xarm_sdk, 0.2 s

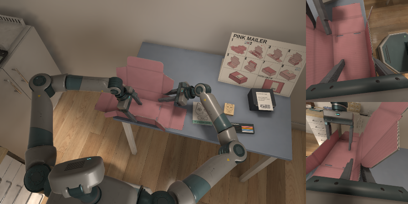R 675 -103 53, 0 83 -55, 100 1 0, 30. L 571 16 17, 3 -34 -94, -100 0 -3, 100. Base. Camera -22 -260 1207, 49 15 -86, 24 -97 -3
right.set_servo_cartesian([675.3, -102.9, 52.6, 179.6, -56.4, 90.6])
right.set_gripper_position(201)
left.set_servo_cartesian([570.6, 15.8, 16.8, -178.2, -20.1, -90.6])
left.set_gripper_position(662)
base.move(0.0, 0.0, 0.0)

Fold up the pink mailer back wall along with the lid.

right.set_servo_cartesian([675.8, -103.1, 51.1, 180.0, -56.3, 90.3])
right.set_gripper_position(199)
left.set_servo_cartesian([569.8, 15.5, 5.7, -176.9, -19.9, -90.7])
left.set_gripper_position(666)
base.move(-0.1, 0.0, 0.0)
